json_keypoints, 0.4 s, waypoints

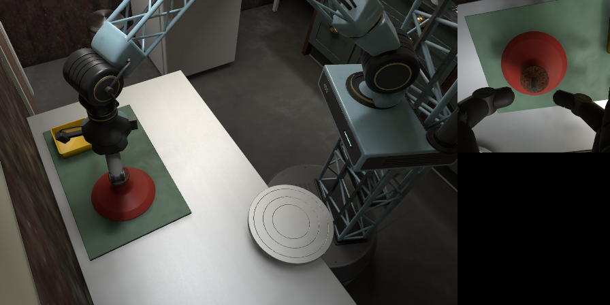R 793 178 152, 2 0 -100, 19 -98 0, 52, tips 0 -38 161, 30 116 165, 0 37 163, -30 123 159. Camera 649 718 892, -15 -59 -79, -99 14 8
{"arm": {"points": [791.1, 177.7, 271.5, 786.1, 213.0, 151.4, 800.0, 142.5, 151.6], "thumb": [0.0, -38.3, 160.7], "index": [30.3, 115.7, 164.6], "middle": [0.0, 36.9, 163.5], "ring": [-30.3, 122.9, 158.7]}}

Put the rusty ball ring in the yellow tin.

{"arm": {"points": [791.6, 176.3, 265.3, 786.2, 211.7, 145.2, 800.8, 141.2, 145.4], "thumb": [0.0, -38.5, 161.0], "index": [30.3, 123.0, 158.9], "middle": [0.0, 36.3, 163.7], "ring": [-30.3, 125.3, 156.3]}}
